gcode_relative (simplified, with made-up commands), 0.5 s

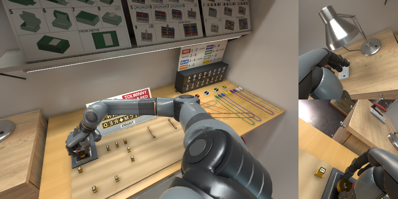R 551 -141 937, 0 0 -100, 56 83 0, 10, tips 16 28 123, 25 65 124, 6 45 64, -14 43 56. L 568 209 1303, 0 0 -100, -100 0 0, 96, tips 17 13 122, 29 -106 123, 6 -107 125, -18 -107 121. Base. Head -51 38. Camera 104 -68 1493, 50 -61 -61, -78 -63 0

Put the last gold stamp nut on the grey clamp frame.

T1 G91 G1 X-1.1 Y3.4 Z0.4 A0.2 B0.1 C-15.0 S0.0
T2 G91 G1 X-0.2 Y-0.3 Z0.0
